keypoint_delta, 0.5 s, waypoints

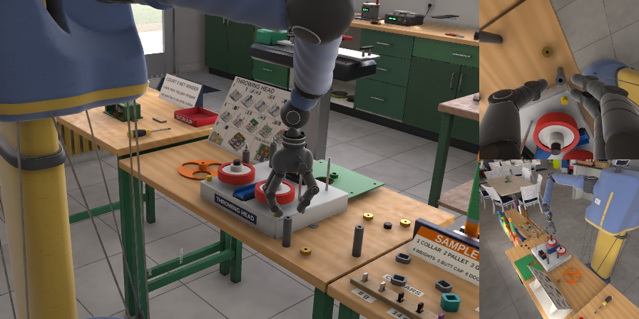R 156 667 1368, 1 100 0, -98 1 -19, 41, tips 0 -32 177, 15 31 178, -15 31 178. Base. Camera 1548, 1 36 93, 100 -3 0

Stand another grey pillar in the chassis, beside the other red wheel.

R501536499469500494530499506t500517499i500484499m500486499 B500500500
